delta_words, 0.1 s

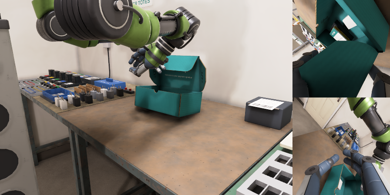R -49 87 770, -66 36 66, 21 -75 62, 9, tips 0 -14 146, 12 13 147, -12 12 147. L 72 153 949, 57 61 -55, 19 55 81, 110, tips 0 62 146, 12 -64 147, -12 -64 147. Base. Camera 299, -1 26 97, 100 3 0

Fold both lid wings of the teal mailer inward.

R right 27 near 20 tipaway 3 cw 1 tipright 3 open 28t500482500i500518500m500518500 L left 9 down 3 near 11 tipaway 4 tipright 4 close 15t500496501i500504501m500503501 B500500500
